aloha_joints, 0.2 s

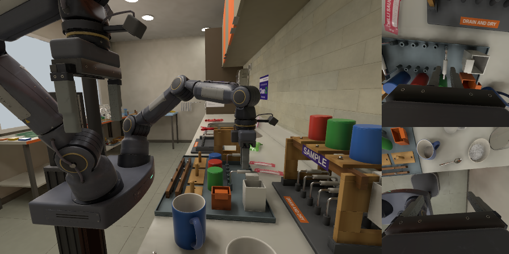R joints -18 -19 -21 96 -27 100 -8, 260 -385 304, 0 0 -100, 0 -100 0, 110. L joints -28 65 12 46 -27 83 41, 565 -88 107, 0 0 -100, 0 -100 0, 24. Torso joints 533. Base. Camera 467 -680 341, -13 98 -18, 99 13 -3
[-0.490, 1.126, 0.208, 0.805, -0.477, 1.445, 0.711, 0.22, -0.313, -0.335, -0.368, 1.668, -0.477, 1.752, -0.133, 1.00, 0.533, 0.000, 0.000, 0.000]

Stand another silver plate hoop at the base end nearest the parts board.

[-0.476, 1.140, 0.200, 0.852, -0.480, 1.386, 0.720, 0.22, -0.313, -0.335, -0.368, 1.668, -0.477, 1.752, -0.133, 1.00, 0.533, 0.000, 0.000, 0.000]
